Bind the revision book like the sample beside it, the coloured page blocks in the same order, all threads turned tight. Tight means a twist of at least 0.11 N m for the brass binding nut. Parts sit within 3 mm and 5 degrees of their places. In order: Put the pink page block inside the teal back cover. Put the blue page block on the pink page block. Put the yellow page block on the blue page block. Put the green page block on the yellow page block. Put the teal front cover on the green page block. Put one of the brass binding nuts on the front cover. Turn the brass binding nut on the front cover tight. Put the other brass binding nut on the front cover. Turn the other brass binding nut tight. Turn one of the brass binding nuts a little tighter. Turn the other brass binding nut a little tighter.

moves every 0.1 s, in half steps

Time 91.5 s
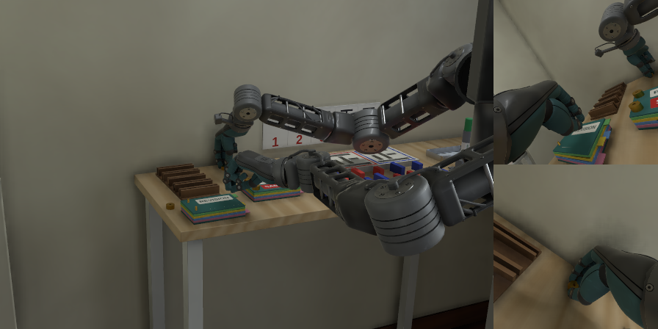C517 R489629665500600500459500591010t515535624i524561625m506560625r490540561e586602662 L495615586443574534564567462000t515459624i524450625m506450625r490459560e562586472

R500464500500498500500t502518493r500500497
R499448497t501515495i498491497m500492497 Lr500500501
R495446482500486500500t501513496i499493498m500494498r500501497
R488456458500464500500t501511497i499494498m500495498
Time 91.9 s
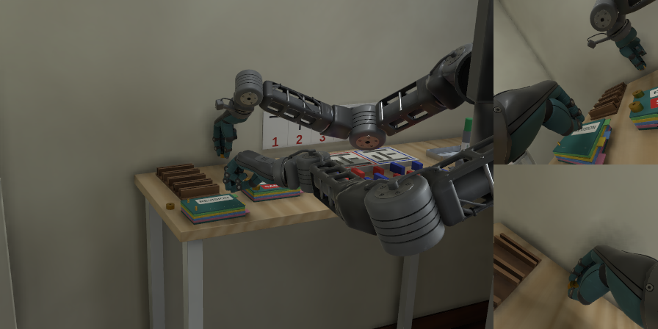C517 R488619663500600500451500587011t515535624i524561626m506560625r490541558e584600663 L495615586443574534564567462000t515459624i524450626m506450625r490459560e562586472

R482474433500442500500t501509497i499495498m500496498e501492511
R477488415500426500500t501507498m500497499r500501499e503494509
R474496405502418501500t500506498i499496499m500498499 L500508500
R473498401499414502500m500497499r500502499 L500522500
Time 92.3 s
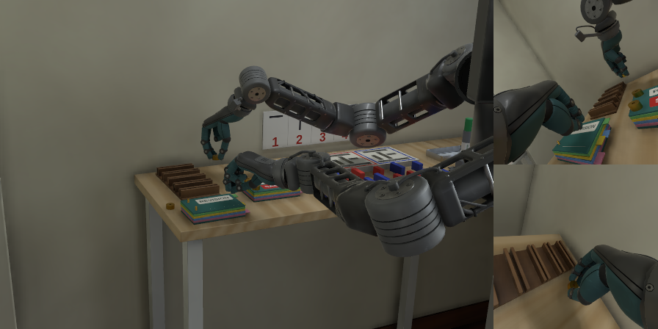C517 R483616644500600501413500549012t515534624i524561625m506560625r490542556e584599664 L495617586443574534564567462000t515459624i524450626m506450625r490459561e562586472

R472498398499414502500t500507498i499495499 L500530500
R473498401499414502500t501508498i499495498 L500526500
R471498400499414502500 L499518502
R471498400499414502500 L500514500e499502502
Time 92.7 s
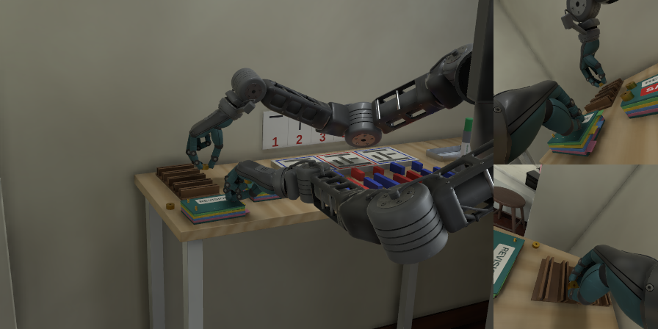C517 R477616626500600501400500494012t515534624i524561625m506560625r490543556e580597660 L495621586443574534564567462000t515458624i524450626m506450625r490459561e563589473

R471498400497414501500 L498512499t501494498i499504498m500503499
R473498401498414499500t501509497m500496498 L499512497t502486495i498508497m499507497
R472498403499414502500i499495498 L498512499t502481491i497511495m499511494r500499498
R472498403499414502500t501510497 Lt502482492r500499497
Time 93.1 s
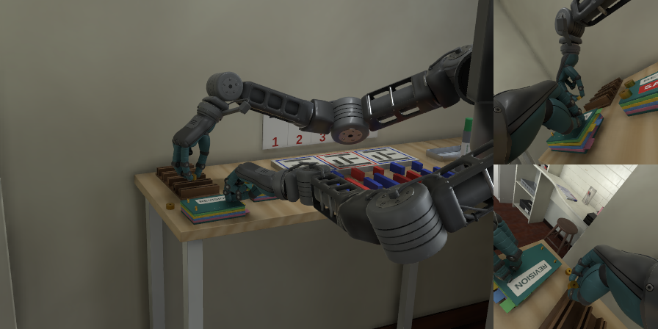C517 R471616602500600500429500429011t515534624i524561625m506560625r490543556e569592649 L495622586442574534564567462000t516453622i525450625m506451625r490458559e563589473

R474502410501422503500t501511497i499494498m500495498 Lt502484492m499509494
R477506421501434503500t501514496i499492498m500494498 Lt500493496i497506497m499505497r500499497
R485512447500454500500 Lt499502500i498503499m501502500
R495514475500476500500i498492498 Lt500501500i498505498
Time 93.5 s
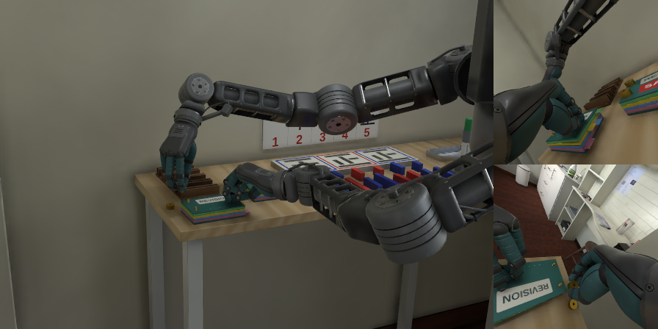C517 R466617587501600500465500406011t515535624i524561625m506560625r490543556e557581632 L494623586442574534564567462000t515453621i525449626m505451625r490457556e563589474

R500514494t501511497i498493498 Lr500501502
Rt501509497i499495498m500496498 Lr500501504
Rt501507498i499496499m500497499 Lt500499500m500503498r500501504
Rt501506498i499497499m501498499 Li498506498r500501503
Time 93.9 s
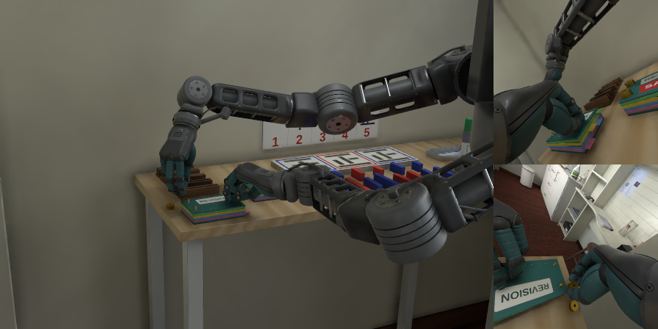C517 R466619587500600500467500406012t515534624i524561625m506560625r490543556e557580630 L494622586442574534564567462000t516453622i525450625m506451625r490458560e563589474

Rt501505498r500499501 Li498504498m500502498
R506502500t501505499 L503506499t500497499
R518508495t501506499i499496499m500497499r500499501 L501508498t500496499i497505498m500503498
R523510493t501510497i499494498m499496498 L501510498t500496499i497506498m500504498r500500499
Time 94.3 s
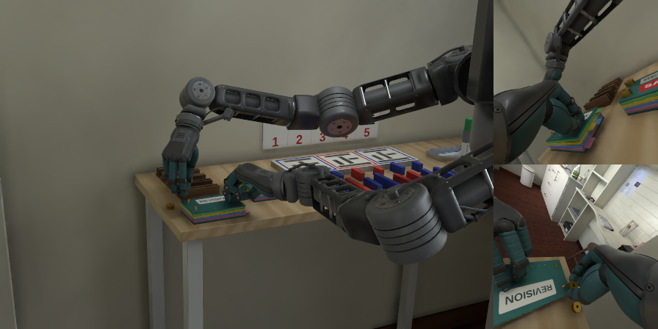C517 R469620586500600500466500406012t515534625i523561625m507560625r490542557e558582632 L494623586442574534564567462000t516452622i525448626m506450625r490459561e563590473

R521508494r500501500 L501510498t500500501i498508498m500504499
R512506495t501508498i499495499m500497499r500501499 L501512498r500499500
Lr500500501
R500506500t501509497i499494498m500496499
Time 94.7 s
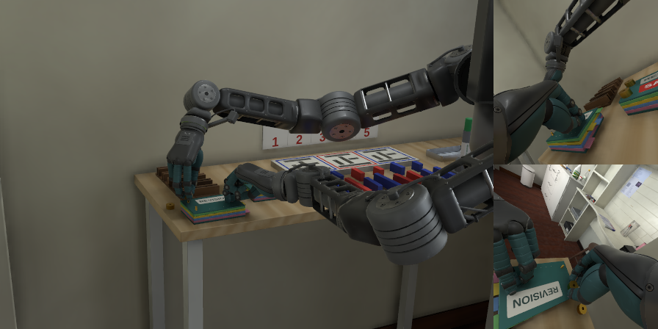C517 R470621585500600500466500406012t515534624i524561626m506560625r490543556e560586633 L494623586442574535563567462000t516452622i526449626m506450625r490459561e564590473

R500508500t500508497i499495498m500497498
R503508499t500506498i499496498m500498499
R503506499
R501506498t501511497i499495499m500496499
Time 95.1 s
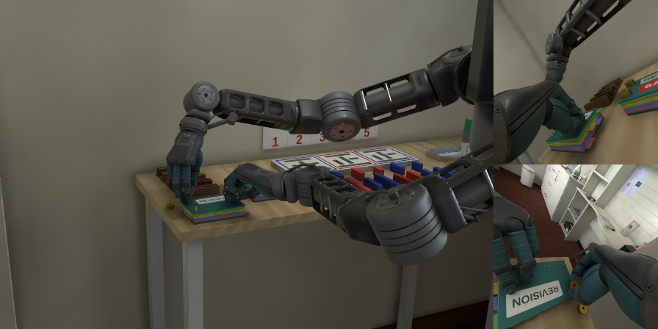C517 R470621585500600500466500406012t515533624i523560625m506560625r490543556e560586633 L494623586442574535563567462000t516452622i526449626m506450625r490459561e564590473

R501508498t502516495i499492498m500494498
R503510499t502517494m500493497
R504512499t502516495m500494497
R504514499t502514496i499493498m500495498
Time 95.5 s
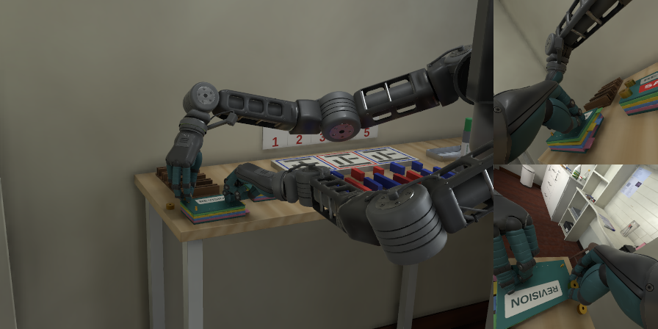C517 R470622585500600500466500406011t515534624i524560625m506560624r490543556e560586633 L494623586442574535563567462000t516452622i526449626m506450625r490459561e564590473

Rt502512496i498494498
Rm500496498
Rt501511497i498495498m500496498
Rt500510497i499494498m500497499
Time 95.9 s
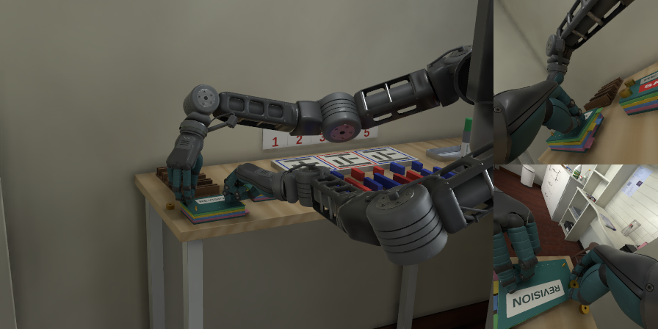C517 R470623585500600500466500406011t515534624i523561625m506560624r490543556e560586633 L494623586442574535563567462000t516452622i526449626m506450625r490459561e564590473

R502502501500520500500t500511497m500496499 Lr500500501
R502504501500558500500i499493498
R504504501501586498500 L503512499
R504504499499596497500
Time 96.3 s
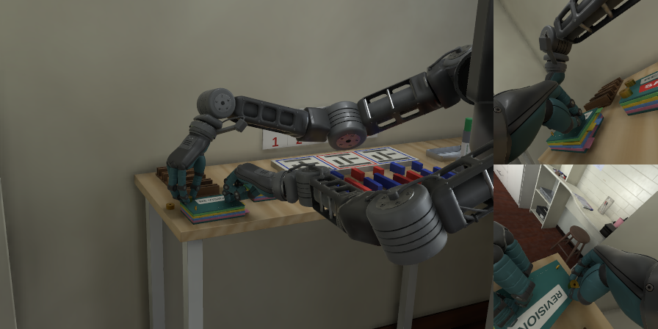C517 R470623585501600500428501430011t514535624i524561625m506560625r490543556e565593638 L494623586442574535563567462000t516452622i526449626m506450625r490459562e564590474

R504506499498596499500t501509497i499494498
R504506499500596500500m500497499
R505506497501596498500t502508498i499496499
R505506497501598498500t502507498i498495498
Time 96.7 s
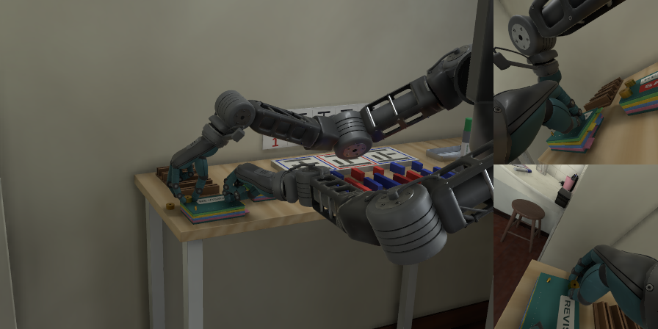C517 R470623585500600500400500494011t514534624i524561625m506560625r490543556e568599637 L494623586442574535563567462000t516452622i526449626m506450625r490459562e564590474

R503506497501598498500t502508498
R503508497501598498500
R503506497501598498500t502510497i499494498m500496498
R503506497501598498500t503511497m500495498
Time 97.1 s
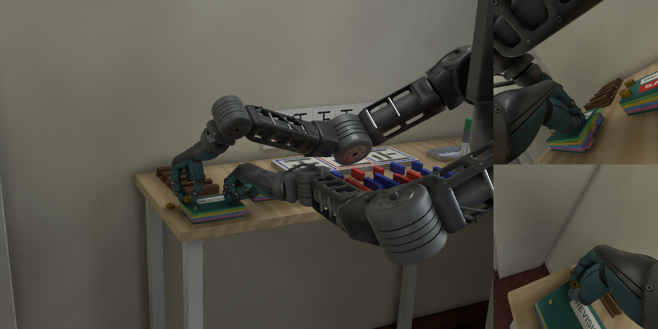C517 R470623585500600499422500562011t514534624i524560625m506560624r490543556e564597622 L494623586442574535563567462000t516452622i526449626m506450625r490459562e564590474

R503508497501594498500t503512496i499493498e473450414
R506508496501586498500t503513496e469432427
R505508497503574499500e470424438
R504506499503546499500m500494498e481446460
